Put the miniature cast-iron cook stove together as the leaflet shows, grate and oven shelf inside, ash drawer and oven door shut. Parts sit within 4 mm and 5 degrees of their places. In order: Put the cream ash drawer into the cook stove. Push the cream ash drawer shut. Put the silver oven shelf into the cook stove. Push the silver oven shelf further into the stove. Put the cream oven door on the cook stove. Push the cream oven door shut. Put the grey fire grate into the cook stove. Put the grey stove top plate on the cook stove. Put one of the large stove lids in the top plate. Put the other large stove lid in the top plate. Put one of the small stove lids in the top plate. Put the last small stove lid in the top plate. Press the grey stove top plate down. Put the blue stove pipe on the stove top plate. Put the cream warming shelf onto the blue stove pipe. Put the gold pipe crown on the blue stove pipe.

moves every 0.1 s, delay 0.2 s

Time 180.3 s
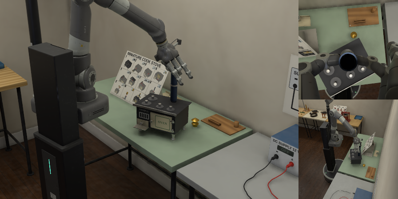C525 R531692739537591520549499413028t500473657i530597676m500524659r470594676e426581694

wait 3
R499502500t500508497m500485494
Rt500500501m500499500
Rt500498500m500501500
Rt500497500m500502500
Rt500496500m500503500
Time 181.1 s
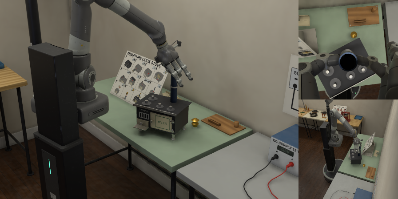C525 R531693739537591520549499413031t500471657i530597676m500525659r470594676e426581695

Rt500492501i500508496m500508500r500509496
Rt500492502i500516491m500509501r500519490
Rt500495501i500520487r500520489
Ri500516488m500503501r500517488
Ri500512490r500512490
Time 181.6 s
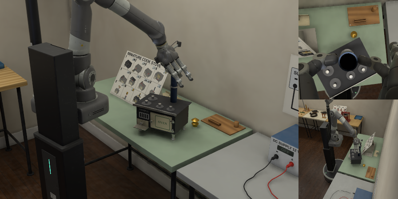C525 R531694739537591520549499413048t500463659i530611668m500534660r470611668e426581695

R500494500i500508493r500509493
R500484500i500505496r500506495
R500477500499498499500
R501474501498496499500i500502499r500501499
R503478505496491500500
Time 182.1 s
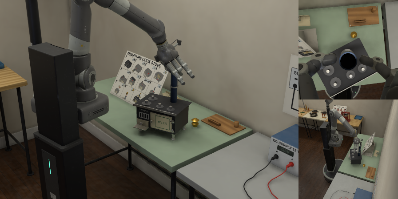C525 R531688739538590520550498413049t500463658i530624657m500535661r470623658e424581691

R505489509493484500500
R508497512491478499500
R509498513489474498500
R509496514489472497500i500502498
R509496515489471498500
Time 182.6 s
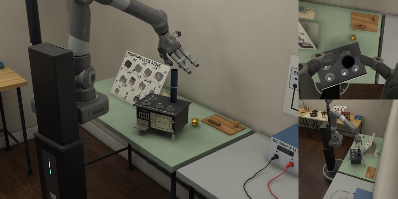C525 R534682744534592519572488431049t500463658i530623659m500535661r470625657e426581696

R510498515490471498500
R511499516490470498500
R510500516490470498500i500503497
R510501517491471499500
R511502517491471499500
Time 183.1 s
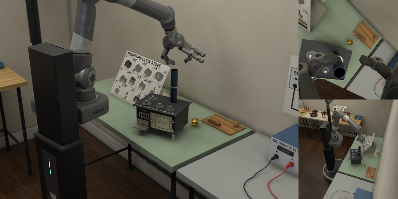C525 R539681752527595517596475484049t500463658i530623659m500535661r470625657e433583710

R511504517492470499500e515509524
R511507518492470499500e516510522
R511509518492470498500e518511519
R512512518493470499500
R512515519494470499500
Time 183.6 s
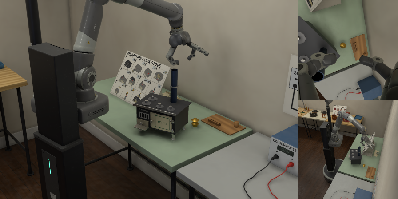C525 R545683762520597514587476542049t500463658i530622659m500535661r470625657e442589722

R513519519494470499500
R512522519494469499500
R512525519494470499500
R512528519494470500500
R512532519495470500500
